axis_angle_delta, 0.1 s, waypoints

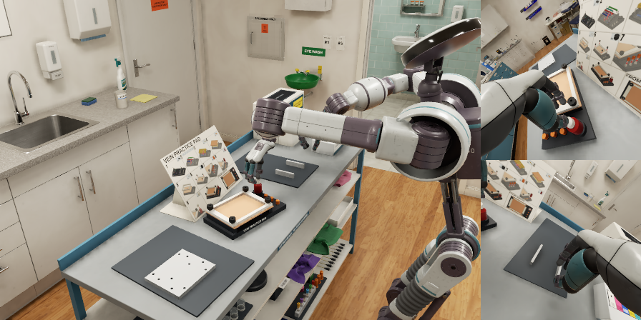R 598 -280 163, 0 1 -100, 100 -5 0, 24, tips 21 35 153, 30 80 155, 6 80 154. L 708 65 127, 0 3 -100, -8 -100 -3, 26, tips 21 -35 154, 34 -81 155, 9 -82 155. Base. Camera -115 1494 1023, 48 -76 -44, -85 -52 -3

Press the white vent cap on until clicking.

right position: 0.0 0.0 0.1; gripper: 2.5; thumb: 0.0 -0.1 0.0; index: 0.0 0.0 0.0; middle: 0.0 -0.1 0.0
left position: 0.0 0.3 -1.1; rotation: 0.52 0.64 0.56 0.4; gripper: 2.6; thumb: 0.0 0.0 0.0; index: 0.0 -0.1 0.0; middle: 0.0 0.0 0.0
base: 0.0 0.0 0.0
